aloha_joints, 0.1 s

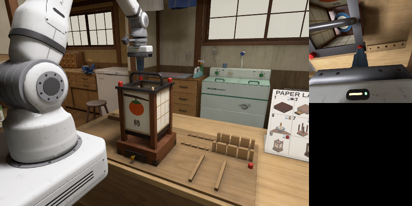R joints -5 21 104 0 55 8, 562 49 353, 1 0 -100, 5 100 0, 0. Torso joints 588. Base. Camera -166 -444 482, 83 48 -30, 50 -87 -2
[-0.095, 0.371, 1.813, 0.004, 0.954, 0.142, 0.00, 0.588, 0.000, 0.000, 0.000]

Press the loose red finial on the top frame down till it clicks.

[-0.085, 0.338, 1.789, 0.004, 1.013, 0.132, 0.00, 0.587, 0.000, 0.000, 0.000]
